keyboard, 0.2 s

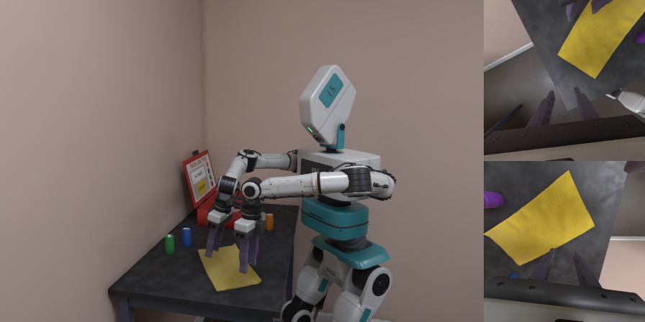R -106 566 1199, -23 97 7, -35 -2 -93, 49. L 21 544 1047, -5 100 3, 49 0 87, 50. Base. Camera 669, 0 19 98, 100 0 0

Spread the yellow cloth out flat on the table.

R> a2 w14 k1 e16 l2 L> a1 f1 w9 q4 j1
